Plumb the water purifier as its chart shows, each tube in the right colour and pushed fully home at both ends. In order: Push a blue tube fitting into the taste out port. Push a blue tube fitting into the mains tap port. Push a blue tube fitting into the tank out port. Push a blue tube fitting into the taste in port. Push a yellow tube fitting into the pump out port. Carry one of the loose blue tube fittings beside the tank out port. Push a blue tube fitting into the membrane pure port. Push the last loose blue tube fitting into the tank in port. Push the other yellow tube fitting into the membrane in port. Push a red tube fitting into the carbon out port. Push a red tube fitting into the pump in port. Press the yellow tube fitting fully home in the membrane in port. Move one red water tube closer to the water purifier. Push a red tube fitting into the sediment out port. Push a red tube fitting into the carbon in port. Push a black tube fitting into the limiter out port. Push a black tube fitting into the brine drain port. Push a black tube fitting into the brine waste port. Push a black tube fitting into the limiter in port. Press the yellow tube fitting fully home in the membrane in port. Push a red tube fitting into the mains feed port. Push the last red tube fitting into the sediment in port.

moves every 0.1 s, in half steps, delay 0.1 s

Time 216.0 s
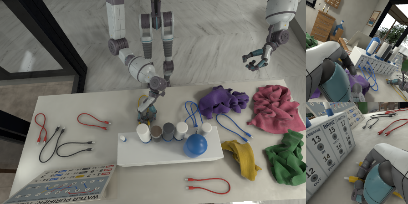C564 R480741330519571432404500473000t524548632i526577634m509554589e427711465 L624695401411543488495517598012t524465634i526419636m509446593e668616525

R496454502t501505498e489494491
R491446506503498499500i501495498m500500499
R485434509503496499500t501506497
R477426514504494500500t501507497i501494498m500500499e467492496
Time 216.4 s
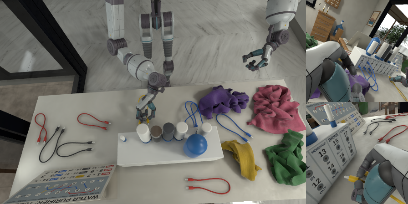C564 R479728331520571433404500471000t524548633i527577634m509554587e424710464 L624695401411543488495517598012t524465634i526419636m509446593e668616525

R465420521506492502500m500500499e454488494
R458416525508490503500t501508496i501493497e447486497
R451416528508488503500e444484498
R450416530508488503500t501509495i501491496m500500499e443482497
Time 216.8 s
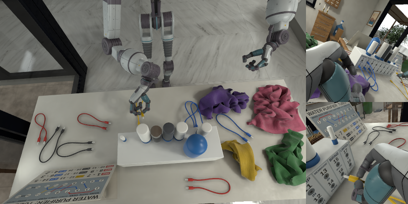C564 R472712336523574437406500466000t524549633i527577635m509554586e416708463 L624695401411543488495517598012t524465634i526419636m509446593e668616525

R450416530509488504500e442478494
R450416530508488505500e444476490
R447416530509488504500t502511495i502490496m500501499e443474489
R447420530509486504500e444472488
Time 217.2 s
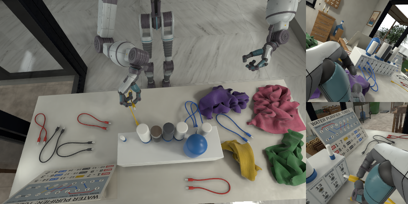C564 R461695343526578443409499458000t524549633i526577635m509554585e404704462 L624695401411543488495517598012t524465634i526419636m509446593e668616525

R447414530508486505500t502512494i502489495m500500498e446468484
R448416533508488505500t502513493i502487494e449466484
R450418534509488504500e450464485
R463436543509486504500e455470492
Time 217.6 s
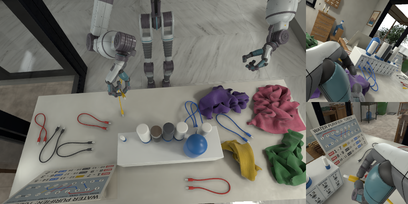C564 R449675351529582451414499448000t524549633i526577635m509554583e390696459 L624695401411543488495517598012t524465634i526419636m509446593e668616525

R487470558508484505500t503514492i503486493
R512516562508486505500
R535548549t503515491i503485492m500501499
R554572535e520528539
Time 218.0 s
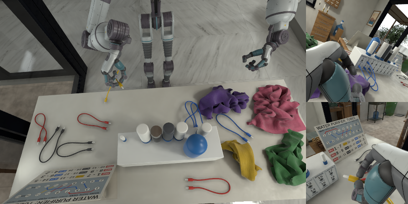C564 R450676363530586458419500441000t524549633i527577635m509555583e386696465 L624695401411543488495517598012t524465634i526419636m509446593e668616525

R564580519502502501500t503516490i503484491m500500498e533530531
R567578507502508501500e550532515
R569574492500514500500t503517490i503483491m500500499e568536501
R572568477500520500500e584534485
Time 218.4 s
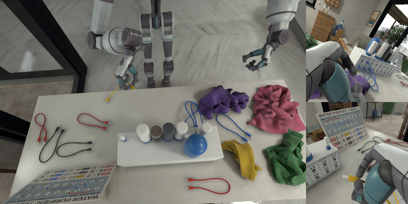C564 R464693365528586457416500446000t524549633i529577635m509555581e396703468 L624695401411543488495517598012t524465634i526419636m509446593e668616525

R573558461500524500500t503518489i501482490m500501499e599528468
R570550450500528500500e607522459
R567548443500530500500t504519488i503481489e609514456
R563546438500532500500e607504452
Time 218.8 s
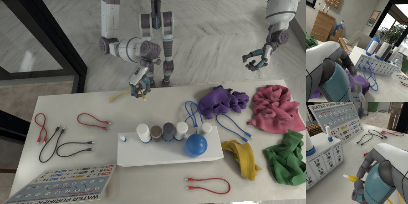C564 R479704355519586452407500463000t524549633i526577635m509556580e418708461 L624696401411543488495517598012t524465634i526419636m509446593e668616525

R556544431500532500500t504520487i504480489m500500499e603496450
R546548428500530500500e595492452
R535550423500528500500e584486454
R525554428499524502500e571484460
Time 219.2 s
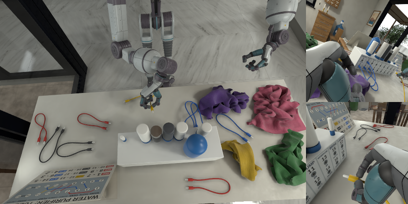C564 R488713341509586450402500482000t524549633i528577635m509556580e434707453 L624696401411543488495517598012t524465634i526419636m509446593e668616525

R517558440499516502500e552486471
R509562456500510500500e534490484
R502558471498506499500e520494494
R500550481e510498499
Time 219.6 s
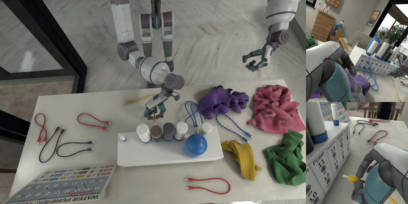C564 R491727329502586449400499494000t524549633i528577635m509556579e448703446 L624695401411543488495517598012t524465634i526419636m509446593e668615525

R499544487
R498528492
R498514496500500500500
hold
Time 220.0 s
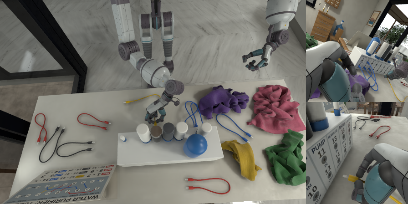C564 R491734327502586449400499494000t524549633i528577635m509556579e449704446 L624695401411543488495517598012t524465634i526419636m509446593e668615525

hold
R503500485503502499500
R507502471507502500500
R509500463507502500500
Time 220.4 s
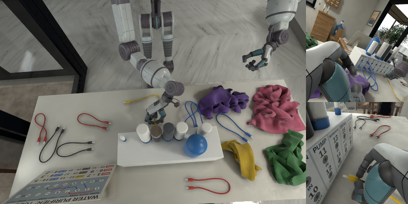C564 R492734324502587451400500495000t524549633i528577635m509556579e451702443 L624695401411543488495518598012t524465634i526419636m509446593e668615525

R506504466
R503500473503500499500
R501500484
R499496490503500499500
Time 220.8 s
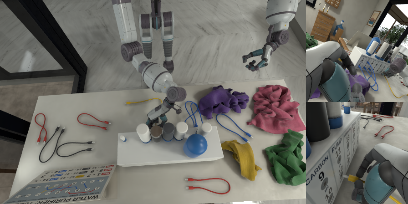C564 R492734318502588453400500496000t524549633i528577635m509556579e455698438 L624696401411543488495517598012t524465634i526419636m509446593e668615525

R500496493507500500500
R502494494511500502500
R500496493511500502500
R500498496507500500500
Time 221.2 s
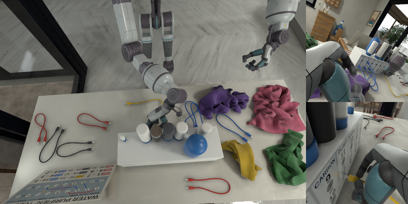C564 R493734317501591458400499496000t524549633i528576635m509556579e456697436 L624695401411543488495517598012t524465634i526419636m509446593e668615525

hold
Rt505521487i503479488m500500499
hold
R499500497497500501500
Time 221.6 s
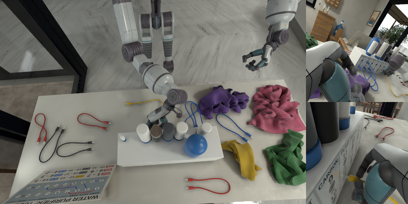C564 R493733317501592460400500496000t524549633i527576635m509556579e457696435 L624695401411543488495517598012t524465634i526419636m509446593e668615525

R499502497487500499500e486508507
R499502494477500499500
R498502492477502499500
R498498489484506499500
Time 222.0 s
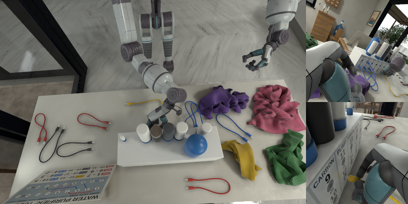C564 R493734316502587450400499496000t524549633i527576635m509556579e455698437 L624695401411543488495517598012t524465634i526419636m509446593e668615525

R500496486491512499500
R500498486497518501500e516480472
R499496483500520500500e510470459
R496496481500518500500e508464455
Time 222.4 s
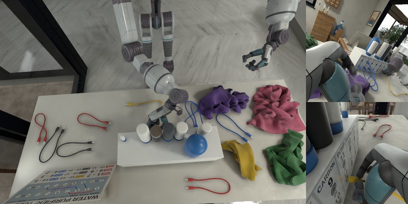C564 R493733315497584446400500505000t522549633i527576635m509556579e456697436 L624695402411543488495518598012t524465634i526419636m509446593e668616525

R494498480500514500500e505468463
R491500480500510500500t507521487i504480488e502476471
R492504483
R491506487
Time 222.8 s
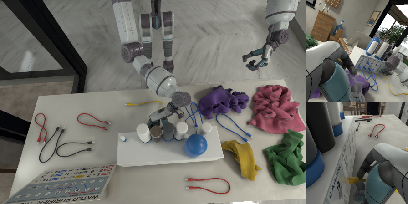C564 R493733313492584446401500514000t520549633i526576635m509556579e457692430 L624695402411543488495518598012t524465634i526419636m509446593e668616525

R490502489
R493500488
hold
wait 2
R496500495t504511495i502489495 L496494483501492498500
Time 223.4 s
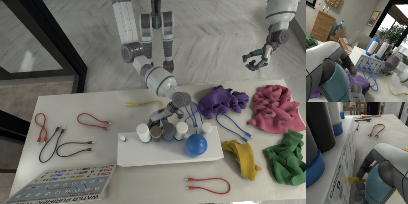C564 R493733313492584446401500514000t520549633i526576636m509556579e457691429 L624695402411543488495518598012t524465634i526419636m509446593e668616525

R498500499t499500500i500499500 L494484465504484498500
R499500502t500499500i500501500 L490476449505476496500
R499500502500498500500 L488472438503470495500
R496492507498492499500t501499500i500502500 L487468428503466495500
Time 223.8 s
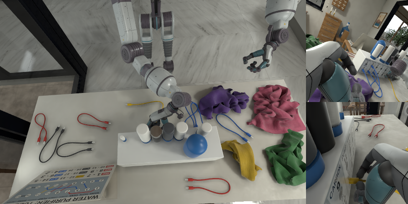C564 R493733313492584446401500514000t519548633i526577636m509556579e457692430 L623692393414545477482515597012t524465634i526419636m509446593e668617526

R492480512497488501500t500498500 L488466423503464495500
R490474520494484501500t501493501i499505500m500499503 L487472432503466495500
R491474525494482501500t502489500i499506500m500499507 L488482445505472496500e498518492
R491476532496480500500t503491500i499504500m500500507 L491486451505474496500e496528488
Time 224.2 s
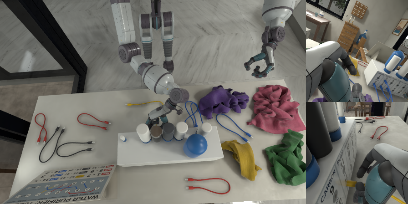C564 R491729316497582443400500504004t520543634i526581636m509555580e448696434 L621686377423549459460513591012t524465634i526419636m509446593e668619524

R491474530494480498500i500500499m500500508 L493486452502476497500
R482480531494482498500t502498500i500498500m500500507e435518527 L493492455502478497500
R478480531493482500500i500498500m500499506 L493494455502478497500e485568490
R476478530494480501500 L491494454504478498500e483572486
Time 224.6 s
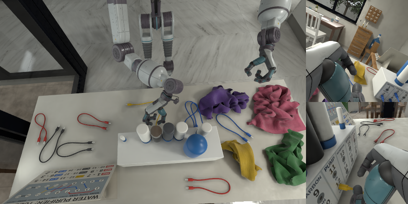C564 R490724322505580440400500492011t523536633i526582635m509555589e438699439 L620684367430551450448512585012t524465634i526419636m509446593e667626522

R467480533494478501500 L490496449504476498500e475586479
R456478536491474499500 L492496442504474498500e462612473
R447478538491472499500 L490498439504472498500e450628463
R431486544491470499500 L486504429507468497500e439634444
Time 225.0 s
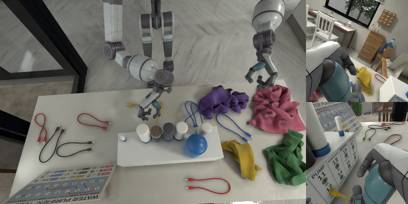C564 R482718330516576437404498473011t524536633i526581636m509554593e415702449 L619683354442554439433510573012t524465634i526419636m509446593e659650516

R419480545489468498500 L485498419507464497500
R409482546489466498500e346464577 L484498414507462497500
R406484547489466498500e342446579 L484502411507462497500
R406482547489464495500e341428581 L484506414507460500500
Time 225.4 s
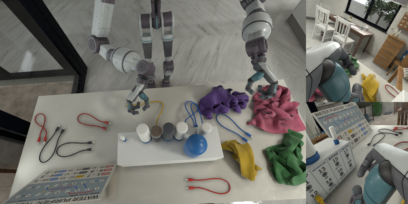C564 R465714340531572437412495452011t524536633i526581635m509554593e384695464 L616684336459558429417508555012t524465634i526419636m509446593e643674497

R407482549489464495500e344412583 L486516422507460500500
R407484549489464495500e352396583 L487530432507460500500
R405480548490464494500e361378579 L490538441507460500500
R405480548490464494500e373364575 L491554454507458500500
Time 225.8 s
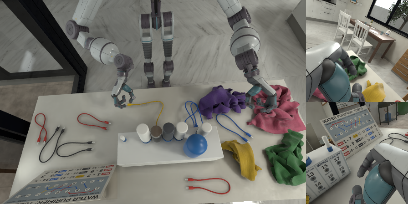C564 R449711349546567441425493434011t524536633i526581635m509554593e360680477 L614686322476561424406505534012t524465634i526419636m509446593e629685481

R405480548490464494500e391356570 L493570467509458501500
R407480545489464491500e410358566 L494580477509460501500
R410480544489466491500e428364556 L495586485507462500500
R423488538493470493500e452394545 L497582493506468502500
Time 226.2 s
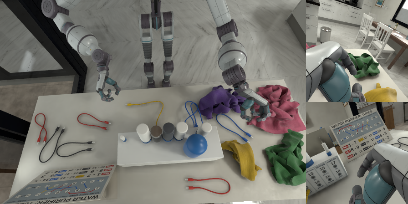C564 R431706360562560450444490418011t524536633i526581635m509554593e337652492 L613699314497565424400503506012t524465634i526419636m509446593e610693466

R441490529496476495500 L499564494503474502500
R453488522496482495500 L500548496503478499500
R454494523496482495500 L498554499504480500500
R452492524496482495500 L499550497503482502500
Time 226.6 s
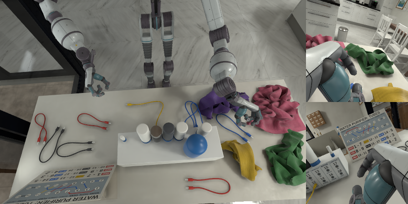C564 R418703368573556461460488409011t524536633i526581635m509554593e330635500 L613713312511567427401501487012t524465634i526419636m509446593e599697461

R445490526496480495500 L498546496503482502500e467502474
R444490528497478493500e512528562 L498548496504480500500e466500471
R437490531495476492500e514528556 L498546496504480500500e466498471
R424484537494470491500e515528550 L498544496503482502500
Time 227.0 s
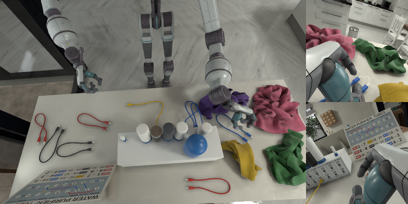C564 R408701374580553471474487404011t524536633i526581635m509554593e331639513 L613723312519569430403500474012t524465634i526419636m509446593e591698456

R415482543494468491500 L499532494502486501500
R420484544495468490500 L498518499
R431486537497470491500
R448488526498476492500 L502500501
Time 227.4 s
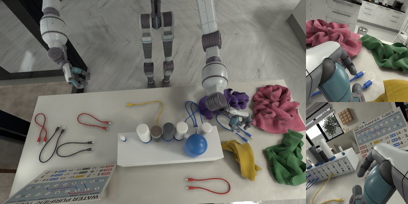C564 R392697383587547487494484401011t524536633i526581635m509554593e334643522 L613730311525570433406500465012t524465634i526419636m509446593e586697451

R466492516499484494500
hold
R497498501
hold
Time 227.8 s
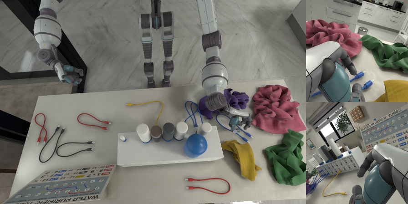C564 R384696388590543497505483402011t524536633i526581635m509554593e334643521 L613730311525570434406500465012t524465634i526419636m509446593e586697451

hold
Le511494498
Le536482492
L501498498e555470488
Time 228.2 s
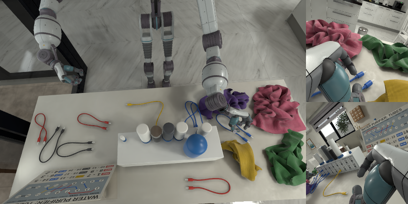C564 R383695388590543498506483402011t524536633i526581635m509554593e334643521 L613730311525570434407500465012t524465634i526419636m509446593e587697451

Le561464487
L498500499e559460486
Le556458484
Le552456481
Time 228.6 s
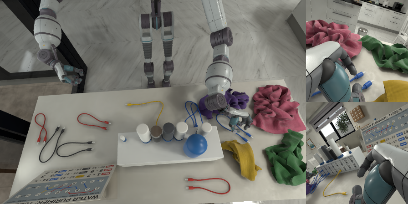C564 R384695388590543498506483402011t524536633i526581635m509554593e334643521 L613730311526570433407501464012t524465634i526419636m509446593e598690449

Le550454482
L500498500e546452480
Le542452479
L498500499e538452477
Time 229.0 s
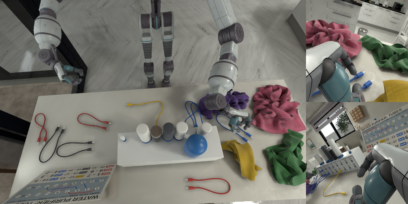C564 R384695388590543498506483402011t524536633i526581635m509554593e334643521 L613730311526570433407501464012t524465634i526419636m509446593e609680445

Le534450477
Le530448476
L500498500e528446475
Le523448475
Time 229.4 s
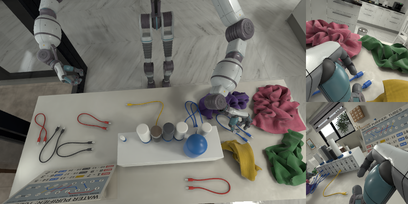C564 R384695388590543498506483402011t524536633i526581635m509554593e334643521 L613730311526569433407500464012t524465634i526419636m509446593e616670440

L499502502503500502500e517462480
Le508480491
hold
hold
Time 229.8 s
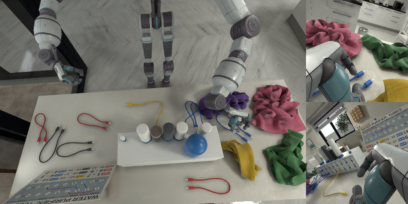C564 R384695388590543498506483402011t524536633i526581635m509554593e334643521 L613730312525570434407500464012t524465634i526419636m509446593e619662436

hold
L502500497
L508508484503498495500e476512489
L513516468506496487500e449522476
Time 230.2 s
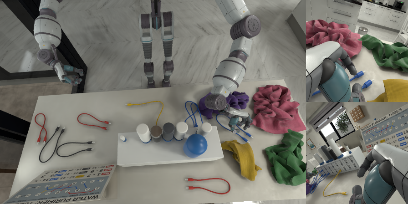C564 R384695388590543498506483402011t524536633i526581635m509554593e334643521 L614730311526571434407500464012t524465634i526419636m509446593e619662436

L517528459506494483500
L518532457506494483500
L514532466506496487500
L509532479503496492500
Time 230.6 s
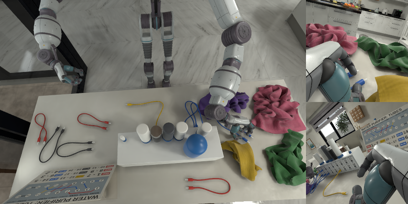C564 R384696388590543498506483402011t524536633i526581635m509554593e334643521 L618736302536571439409513461012t524465634i526419636m509446593e606665428

L505528492
L499520497
L497510498498504499500
L491510496500510500500
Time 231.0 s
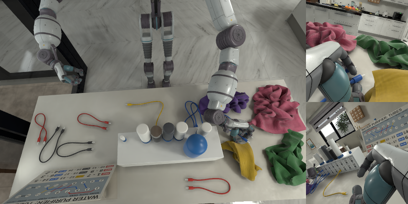C564 R384695388590543498506483402011t524536633i526581635m509554593e334643521 L619740300537570439409515461012t525464633i526419636m509446593e599667425

L488510497499512502500t499500500
L488510497498510506500t498500500i500501500
L492514497497506512500i500501499
L497518498493502519500t497501500
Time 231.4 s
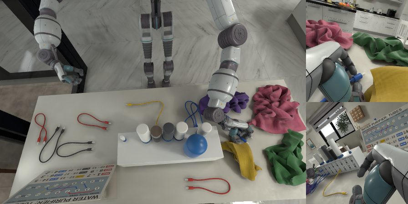C564 R384695388590543498506483402011t524536633i526581635m509554593e334643521 L616740300531571437406512467011t525463633i526419635m509445593e601667427

L499520497493502519500
L502522497495502516500t500501500
L502524497i499498501m500501499
L504524498496500507500t501500500i498497502
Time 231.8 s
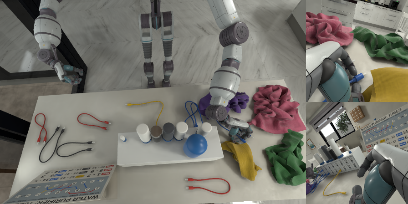C564 R383696389590543497505483402011t524536633i526581635m509554593e334643521 L615740300524572435406502467011t524464633i527422634m508445594e605667429

Li498496502
Li498495502
hold
Li497494502
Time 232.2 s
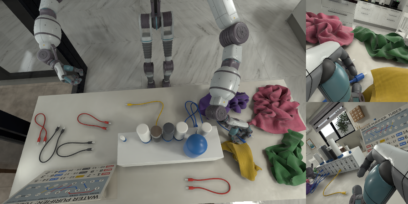C564 R383696389590543497505483402011t524536633i526581635m509554593e334643521 L615741300525572435406503467010t524464633i527422634m508445594e604667429

hold
Li497493502m501501498
L505522496496500502500
L507516497499500494500i497493502e498498496
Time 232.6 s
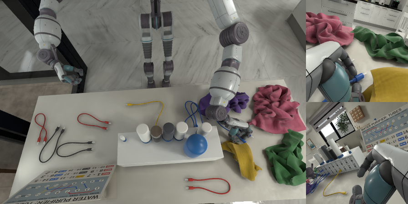C564 R383696389590543497505483402011t524536633i526581635m509554593e334643521 L615741300526571435406504467011t524464633i526421635m509445593e604667428

L506508499502500489500e495496492
L504500498503500488500i498494502m500501499e490498494
L502496497500500488500i498497501m500501499
L501498498500500493500i500501499
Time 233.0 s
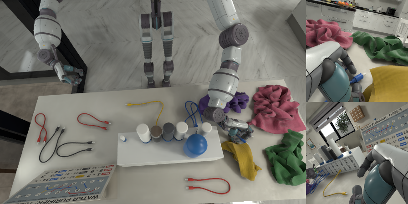C564 R384695388590543498506483402011t524536633i526581635m509554593e334643521 L616740299533571437407514467014t524464633i525414637m509446592e602667426

L497504501499502497500i501505498m500500501
L493504500500508500500m500499501
L488508500500512500500
L487506499498514503500
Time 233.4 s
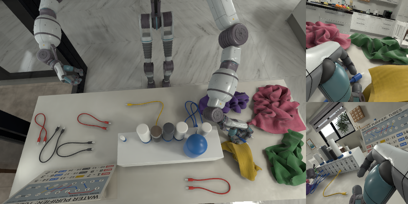C564 R383695388590543497506483402011t524536633i526581635m509554593e334643521 L615740299531570436406515471012t525464633i526418635m509446592e602667427

L488508500497514508500
L496512500496508517500t499501500
L497512501494502520500
L500510500496500517500t498501500
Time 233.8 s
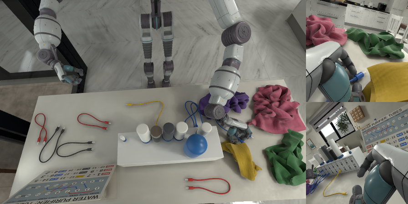C564 R384695388590543497506483402011t524536633i526581635m509554593e334643521 L613741299520571432403506477011t525464633i526419635m509446593e607667430

L500508500498500511500
hold
hold
Lt499501501m500500501
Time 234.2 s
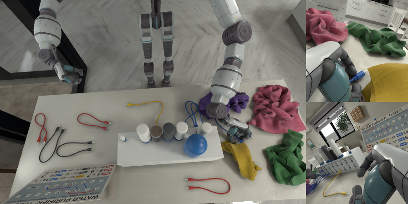C564 R384695388590543497506483402011t524536633i526581635m509554593e334643521 L612742299516571431403500477012t524464633i526419635m509446593e609667432

Li500501500
hold
hold
hold
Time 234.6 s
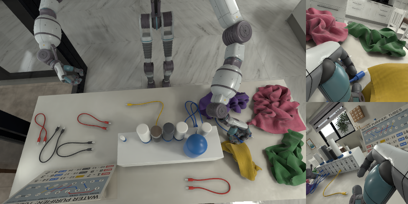C564 R384695388590543497506483402011t524536633i526581635m509554593e334643521 L612742299516571431403500477011t524464633i526419635m509446593e609667432

L501504503t500499500i501503500
Lt500496500i501505500
L503502502
L505502503i500505500
